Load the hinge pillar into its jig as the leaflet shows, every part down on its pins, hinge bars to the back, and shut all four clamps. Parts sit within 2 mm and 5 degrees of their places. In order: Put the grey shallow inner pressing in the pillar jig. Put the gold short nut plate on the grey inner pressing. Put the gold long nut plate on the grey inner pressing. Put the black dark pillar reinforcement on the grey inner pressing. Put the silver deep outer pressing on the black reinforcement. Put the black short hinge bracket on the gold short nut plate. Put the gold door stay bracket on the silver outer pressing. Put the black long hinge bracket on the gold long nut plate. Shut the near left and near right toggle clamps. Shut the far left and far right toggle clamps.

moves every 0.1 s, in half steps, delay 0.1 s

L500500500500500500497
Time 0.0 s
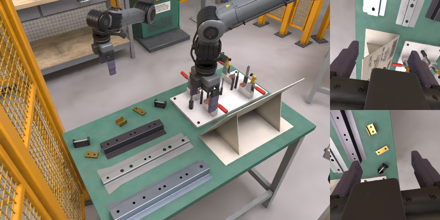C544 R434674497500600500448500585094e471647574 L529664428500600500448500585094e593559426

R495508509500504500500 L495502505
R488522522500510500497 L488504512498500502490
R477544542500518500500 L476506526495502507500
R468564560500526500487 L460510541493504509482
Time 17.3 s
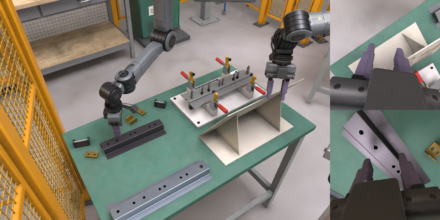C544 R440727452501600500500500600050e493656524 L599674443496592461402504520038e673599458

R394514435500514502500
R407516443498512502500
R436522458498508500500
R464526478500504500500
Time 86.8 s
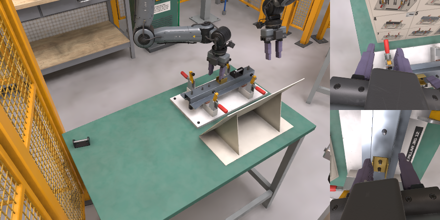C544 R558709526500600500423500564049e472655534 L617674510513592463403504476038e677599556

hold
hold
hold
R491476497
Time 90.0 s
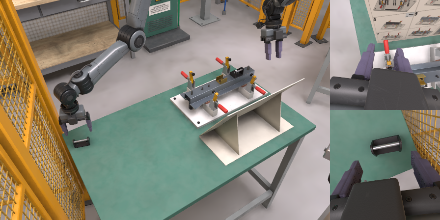C544 R399726452500600500402500478093e461648515 L616674510512592463403504476038e677599556

R500512498500498500500
hold
hold
hold
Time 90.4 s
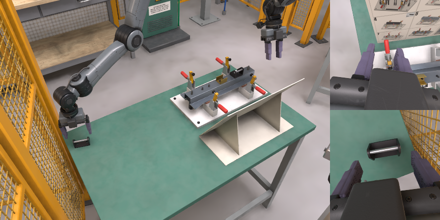C544 R398730452500600500403500476093e458646513 L617674510513592463403504476038e677599556

hold
R500514500
R502530500500500502500
R502544500
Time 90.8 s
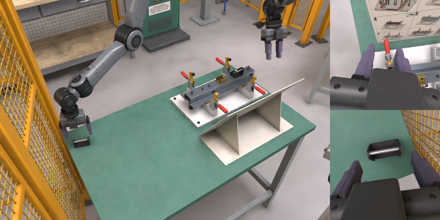C544 R398732452500600500403500476093e458646512 L617674510513592463403504476038e677599556

R500550502
R498540500
R500526500498500500464
R502514500
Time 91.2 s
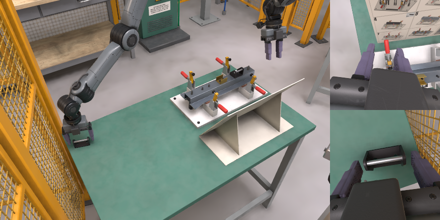C544 R398742452500600500403500476093e454643509 L617674510513592463403504476038e677599556

R502506500
hold
hold
hold
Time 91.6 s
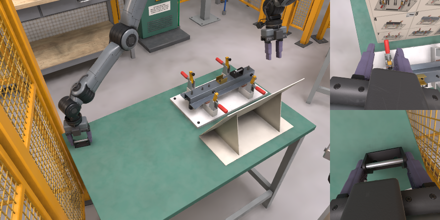C544 R399743452500600500403499476072e454642508 L617674510513592463403504476038e677599556

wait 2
R508478501e524516512
R523456504e550532532
R563454512500496500500
R599460522502494500500
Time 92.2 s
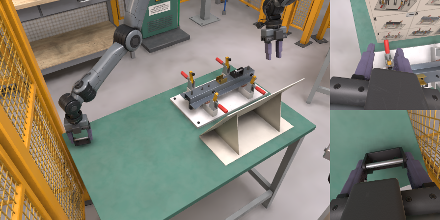C544 R401738452500600499403499476072e459646511 L617674510513592463403504476038e677599556

R620466526502494500500
R620470528500492500500
R619472530500492500500
R621472532502494498500
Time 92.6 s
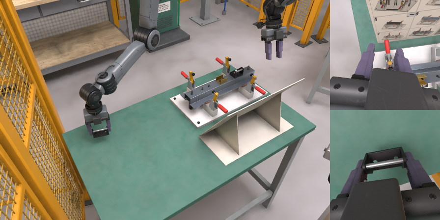C544 R425730457499600500404499471072e478655528 L617674510513592463403504476038e677599556

R621470534502494498500
R618470537500492500500
R617472541500492500500
R617472543500494498500
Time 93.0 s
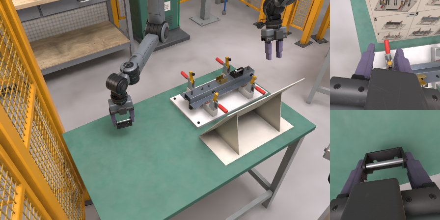C544 R451723465499600500406499466072e487656547 L617674510513592463403504476038e677599556

R617470545500494498500
R616470547502492500500
R614470550502492500500
R612470550500492498500
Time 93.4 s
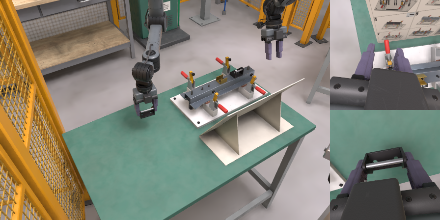C544 R477717475499600500408499462072e485653564 L617674510513592463403504476038e677599556

R613470554500492498500e431486524
R611470558502492498500
R610470560502494500500
R610472562502494500500
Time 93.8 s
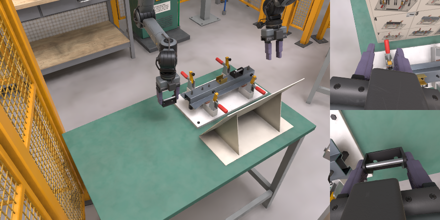C544 R501710486499600499410499457072e469650569 L617674510513592463403504476038e677599556

R606472565500492498500
R607470567500492498500
R603470570502492500500
R599476568502492500500
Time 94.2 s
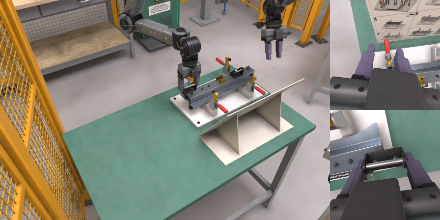C544 R525704501499600499412499452072e455649555 L617674510513592463403504476038e677599556

R586510563
R568540551502496500500
R540544532
R514532512
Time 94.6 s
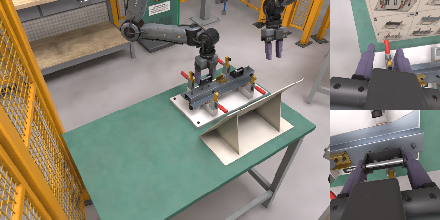C544 R544705514499600500414499448072e460652544 L617674510513592463403504476038e677599556

R500518502
hold
hold
hold
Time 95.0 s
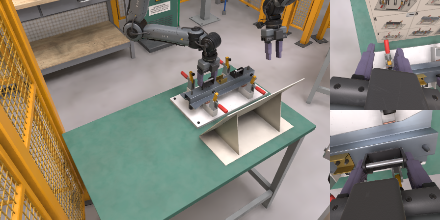C544 R546710516499600500415500448072e462653546 L617674510513592463403504476038e677599556

R500502498498500498500
R500504498
R500510498
R500516500500498500500
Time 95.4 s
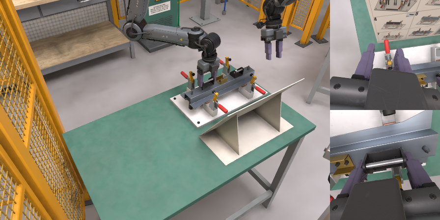C544 R546711515500600499415500448072e462653546 L617674510513592463403504476038e677599556

R500518500
R500516500
R500512500
R500506500
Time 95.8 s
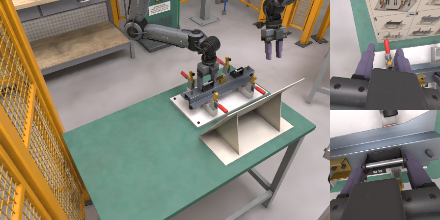C544 R546715515500600499415500447072e462653548 L617674510513592463403504476038e677599556

R500502500
hold
hold
R500502500500500498514
hold
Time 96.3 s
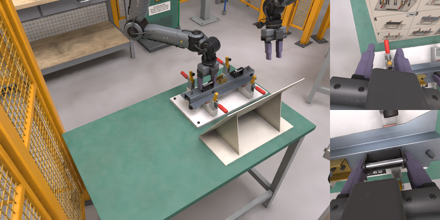C544 R546715515500600499415500447072e463653548 L617674510513592463403504476038e677599556

hold
R500502500500500500500
hold
R500500500
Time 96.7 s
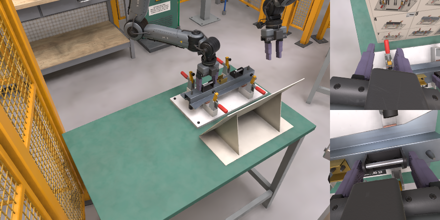C544 R546716515500600499415500447086e463653548 L617674510513592463403504476038e677599556

R500494500
R500484500
R500468500
R500450500
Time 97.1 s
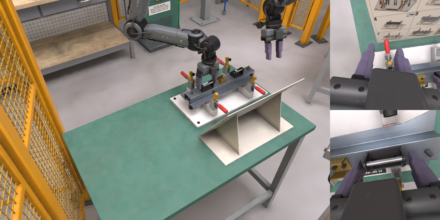C544 R546713515500600499415500447086e462653548 L617674510513592463403504476038e677599556

R500448498
R500462498
R500478502
hold
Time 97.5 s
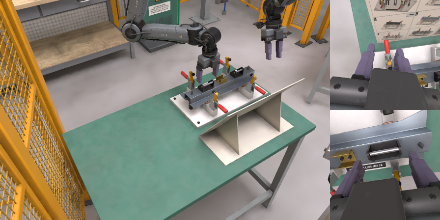C544 R546704515501600499415500447086e460652543 L617674510513592463403504476038e677599556

R500498500
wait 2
R500496500 L500496500
R500482500e499482492 L500482500e500482500
R500466500e499464492 L500466500e500464500
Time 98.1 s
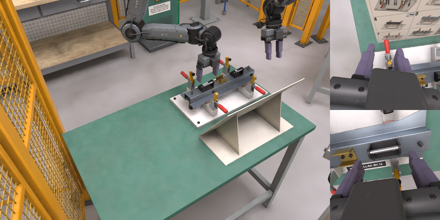C544 R546703515500600499415500447086e460652543 L617674510513592463403504476038e677599556

R500456498e499456496 L500454498e500456498
R500454500e500458498 L500452500e499456496
R500458500e500460500 L500458500e500458498
R500468500e501460504 L500470500e501464504
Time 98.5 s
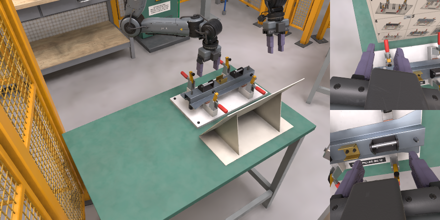C544 R546693515500600499415500447086e460644541 L617664510513592463403504476038e677590555

Re501476504 L500486500
R500498500
hold
L500498500
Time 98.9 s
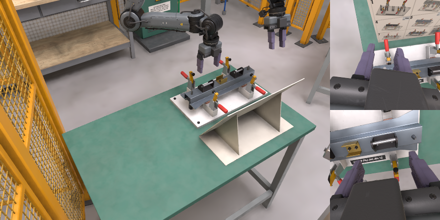C544 R545690515500600499415500447086e460638542 L617661510513592463403504476038e677586556

hold
hold
B496499508
B490495523
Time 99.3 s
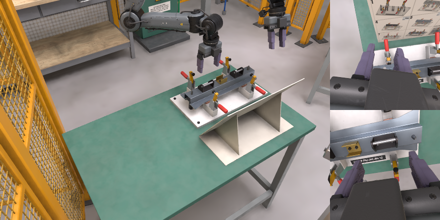C544 R546689515500600499415500447086e460639542 L617660510513592463403504476038e677586556

B483491539
B476488552
B472486561
B471485566
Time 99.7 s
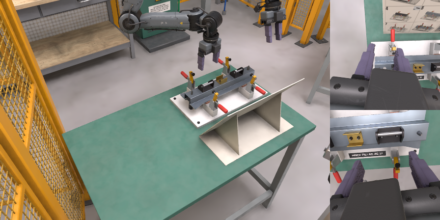C544 R546689523500600499423500437086e458639538 L617660527517592465407504463038e673586576

B472485565
B474486559
B478489548
B485492534
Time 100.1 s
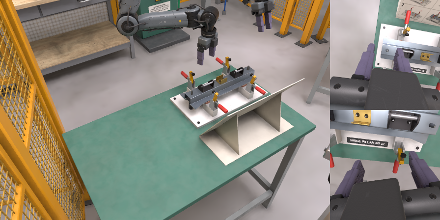C544 R545689534500600499436500423086e456638532 L614661552524592469416504447038e658586612

B493496518
hold
hold
hold
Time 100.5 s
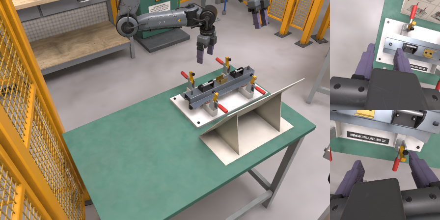C544 R544689536501600499440500420086e455638530 L613660558525592470418504442038e652586623

hold
R498502500 L498502500
R492506503500504500500 L487516506502500502500e501502492
R483514509500508500487 L472536515507500505500e501504480
R468528516500512500500 L451562524510502509500e497510470
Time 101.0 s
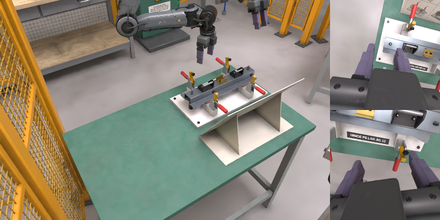C544 R544690537501600500439500421086e455638530 L611662558525592471418504443038e652586622

R457540522500518500470 L437582533512504510500e488530476
R448548527500522500500 L429590538516502511500e481552481
R444552528500524500460 L427592539516502513500e474556488
R440554528500524500473 L427592539515502514500e472552493
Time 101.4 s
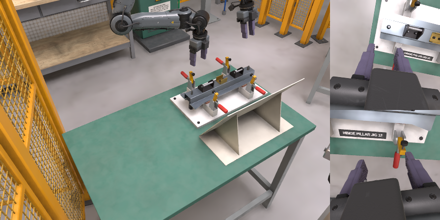C544 R537697540501600499431500428073e447636532 L601676564519596478417503444038e649593616

R442554530502524500500 L428592541515504514500
R448558527502522500500 L427590539515504514500
R457562522500518500500 L427590539514502512500
R474562513500510500500 L431592536514502512500e460550482
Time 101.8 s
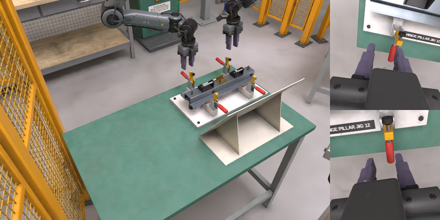C544 R522711547500600500417501444039e438632542 L583700574508599491416501446038e642605614

R490556504500504500500 L437590533512502512500e462544480
R500542500 L463578519507502507500e469534487
R500528500 L489562506e481520493
R502516500 L500540500500500502500
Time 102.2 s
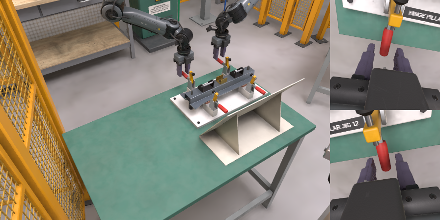C544 R519723549500600500415500448039e438631552 L570719580501600500415501448038e634615610

R502508500500500500470 L502520500500500502470
L500508500
hold
hold
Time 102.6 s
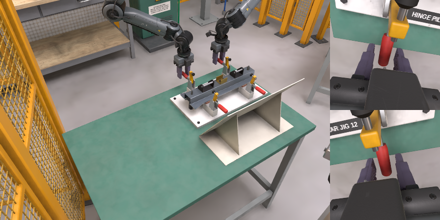C544 R519725549500600500415500448039e439631553 L570725580500600500415500448038e632617610

R500500500
hold
hold
hold
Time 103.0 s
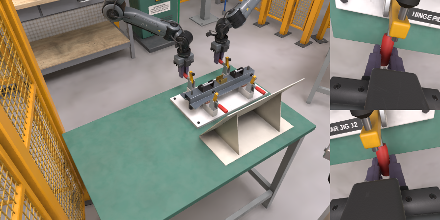C544 R519725549500600500415500448019e439631553 L570725581500600500415500448018e632617610

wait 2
R500490500 L500490498
R502478498 L501478496
R507458491 L504458489
R511446482 L509444482e518480499
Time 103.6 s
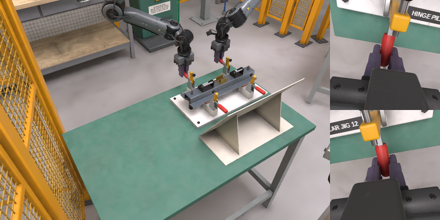C544 R519722549499600501415500448019e439631553 L570722580499600502415500447019e633616610

R518444473 L515442471e519478491
R524446461 L524442459e516480485
R530454452 L528454453e513480480
R532464448 L528464451e510482476
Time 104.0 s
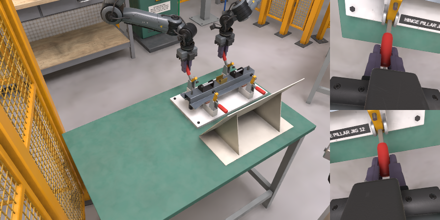C544 R523711543499600502415500448019e438632548 L574711574499600502415500447019e636612609

R533472446 L535470441e511480480
R540476436 L538476435e512480486
R541484432 L540484434e507486483
R540490436 L538490437e507490491
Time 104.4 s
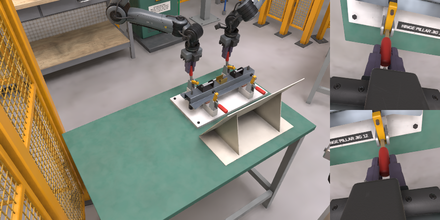C544 R527708536497600506415500447019e444634552 L578708568496600507415500448019e637609603

R530494450 L530494448e506492499
R524496461 L522496462e501496494
hold
hold
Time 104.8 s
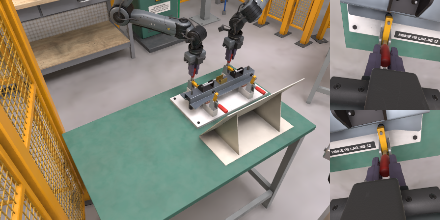C544 R530709531497600505415500447019e448636551 L581708562496600505415500448019e637608601

hold
hold
R509492484493500495517 L509492482491498493517
R508492486 L508494485
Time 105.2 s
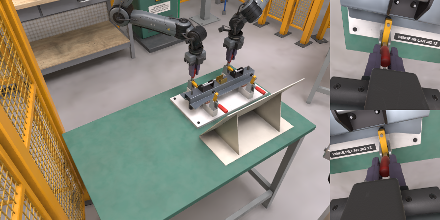C544 R531709530498600503415500447019e448636550 L582709561498600504415500448019e638608601

R508494488 L506494487
R507494491 L504494489
R494502503 L499502506
R493500507 L497500509
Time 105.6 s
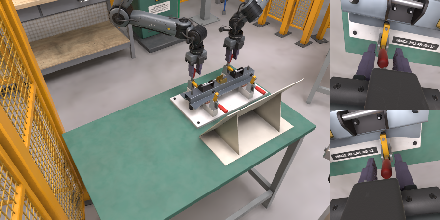C544 R532708529500600501415500447036e447635549 L582708560500600501415500447036e638608601

R498480502 L500478502
R503458495 L504454497
R511434482 L520430488
R522422464 L543422477e534452494
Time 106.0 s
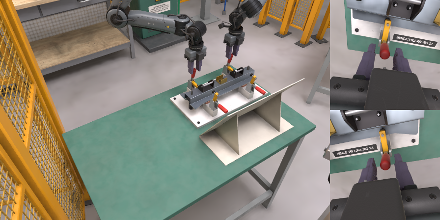C544 R532702529500600500415500447036e445635545 L583701560500600500415500447036e639607602

R542452434 L572454455500500500500
R556494411 L589498436
R561520406 L588522422
R560530402500500500503 L576530412500500500503
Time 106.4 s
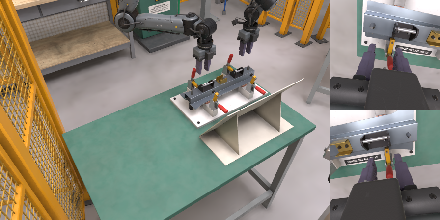C544 R541694513500600500415500447036e454639541 L599694549500600500415500447036e644599601

R558534401 L562532402e482498440
R559534405 L551532396e473500425
R559534405498500500500 L536532390e457506416
R556542409498500500503 L522540391500500500503e442512410
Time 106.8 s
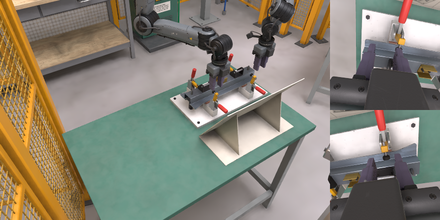C544 R555702492500600501415500447038e476642540 L612702527500600500415500447036e640598589

R544566426 L511562409e427524415
R528586451 L503584435e417534429
R513582480 L499586470e425536452
R503564493 L498570490e441530474
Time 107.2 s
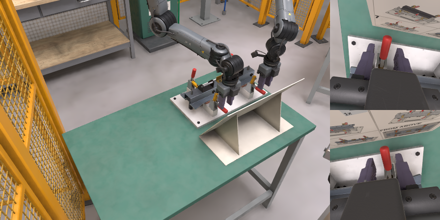C544 R563717478500600501415500447039e494641533 L614716509499600501415500447039e624603570

R500540500 L500546502
R498522500500500500470 L500524502498500498470
hold
L500502500
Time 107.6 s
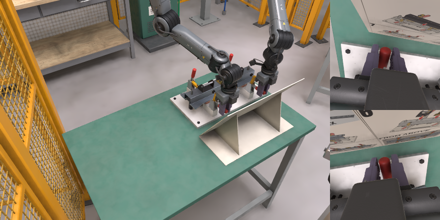C544 R563725478499600501415500447019e498640531 L614725509500600500415500448019e615608566

hold
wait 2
R500490502 L498492502
R500478502 L498480502
R495458509 L493460509502500502500
